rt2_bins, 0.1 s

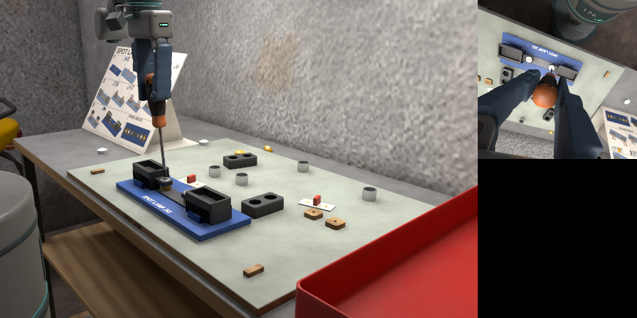R 379 -87 224, 0 0 -100, 1 100 0, 31. Base. Camera -69 -811 362, 65 69 -30, 73 -68 0

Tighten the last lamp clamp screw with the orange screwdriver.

0 129 129 128 128 129 110 194 128 128 128
